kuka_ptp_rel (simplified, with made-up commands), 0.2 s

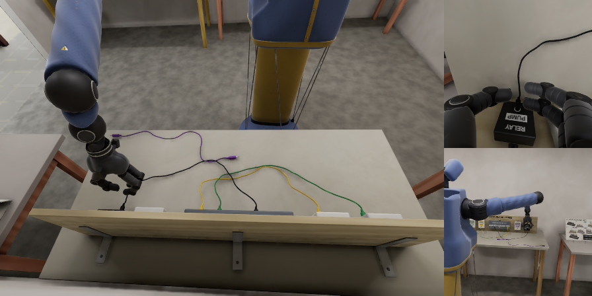R joints 105 51 -121 77 -63 5 20, 917 -567 953, 21 -5 -98, -12 99 -7, 18, tips 0 -21 158, 15 20 160, -15 20 159. Torso joints 740. Camera 1126 -165 1570, -55 -13 -83, -14 99 -6

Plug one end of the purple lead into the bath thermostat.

PTP_REL {A1 1.30, A2 4.62, A3 0.45, A4 7.27, A5 0.61, A6 -7.03, A7 8.61}
GRIP(18.6)
SET_torso({t1 -1.8})
